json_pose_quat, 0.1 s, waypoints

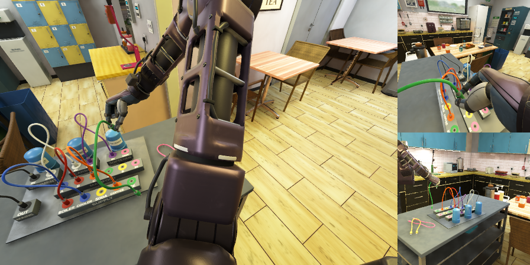R 333 -433 295, 18 59 -79, 96 -28 0, 2, tips 13 29 104, 14 51 105, 6 38 53, -9 36 47, -18 35 42. Base. Head -86 41. Camera 56 -87 590, 5 -75 -66, -100 -7 0
{"arm": {"position": [0.333, -0.433, 0.295], "rotation": [0.196, -0.757, -0.566, -0.262], "gripper": 0.002, "thumb": [0.013, 0.029, 0.104], "index": [0.014, 0.051, 0.105], "middle": [0.006, 0.038, 0.053], "ring": [-0.009, 0.036, 0.047], "little": [-0.018, 0.035, 0.042]}, "base": [0.000, 0.000, 0.000], "head": [-1.499, 0.723]}

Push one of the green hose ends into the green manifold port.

{"arm": {"position": [0.332, -0.428, 0.299], "rotation": [0.214, -0.749, -0.559, -0.284], "gripper": 0.000, "thumb": [0.015, 0.042, 0.100], "index": [0.015, 0.038, 0.101], "ring": [-0.009, 0.035, 0.047], "little": [-0.018, 0.034, 0.043]}, "head": [-1.489, 0.723]}
